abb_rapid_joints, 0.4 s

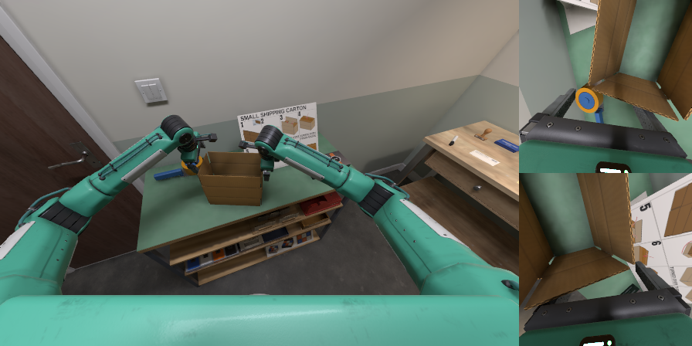R joints 59 17 -64 95 39 -97 -24, 648 -32 162, 37 -2 -93, 93 -6 37, 110. L joints 54 42 -52 102 50 -90 -46, 663 248 188, 37 -2 -93, -93 3 -37, 110. Torso joints 751. Base. Head 0 48. Camera 136 1 690, 67 0 -75, 0 -100 0
T_ROB_R: MoveAbsJ [58.6,17.1,-64.1,94.6,39.4,-97.2,-24.3], vmax, fine, tool0;
T_ROB_R: g_MoveTo 110.0;
T_ROB_L: MoveAbsJ [53.8,41.6,-51.6,102.2,50.4,-90.4,-46.1], vmax, fine, tool0;
T_ROB_L: g_MoveTo 110.0;
Set_torso [751.1];
Set_base [0.0,0.0,0.0];
Set_head [0.0,48.0];

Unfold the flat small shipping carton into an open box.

T_ROB_R: MoveAbsJ [58.7,16.3,-64.3,93.9,39.2,-97.0,-24.1], vmax, fine, tool0;
T_ROB_L: MoveAbsJ [53.8,39.2,-52.8,102.1,48.7,-90.9,-44.2], vmax, fine, tool0;
